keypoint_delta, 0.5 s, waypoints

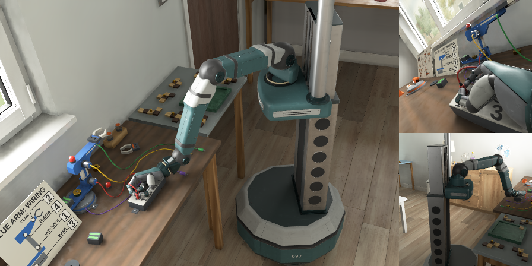R -342 1135 1117, -29 36 -89, -96 -10 27, 2, tips 22 34 108, 18 55 109, 7 45 63. Base. Camera 1896, -6 61 79, 100 9 0

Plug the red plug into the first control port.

R500498500496499501504500499t498519488i504481487m500500500 B500500500
